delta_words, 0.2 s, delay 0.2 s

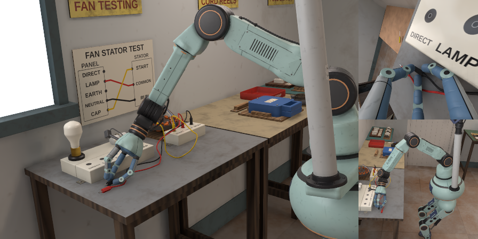R -236 498 1100, -51 73 -46, 53 69 49, 18, tips 0 -17 147, 15 8 147, -15 8 147. Base. Camera 517, -1 28 96, 100 5 0

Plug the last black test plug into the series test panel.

R left 1 down 3 near 1 ccw 1 close 14t500522487i472484481m528485481 B500500500
